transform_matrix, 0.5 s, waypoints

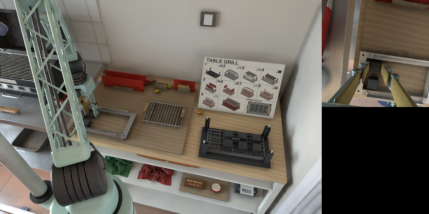R 497 403 50, 0 0 -100, 17 -99 0, 49. Base. Camera -176 -402 1054, 61 32 -72, 41 -91 -5
matrix: 0.986 0.165 0.002 0.497 0.165 -0.986 0.000 0.403 0.002 0.001 -1.000 0.050; gripper: 0.049
base: 0.000 0.000 0.000

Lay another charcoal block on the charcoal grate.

matrix: 0.988 0.156 0.003 0.497 0.156 -0.988 0.001 0.403 0.003 -0.001 -1.000 0.050; gripper: 0.029
base: 0.000 0.001 0.001
